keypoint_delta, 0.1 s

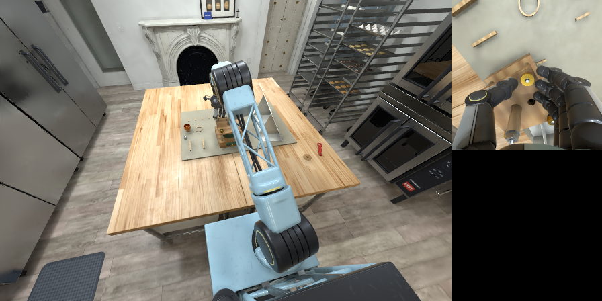R -53 703 903, 0 100 0, 30 0 96, 34, tips 0 -30 176, 30 27 178, 0 27 178, -30 26 178. Base. Camera 1791, 0 77 64, 100 0 0

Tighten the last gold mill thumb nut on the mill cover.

R500500500503500509497500491t500504500i500496500m500495500r500496500 B500500500
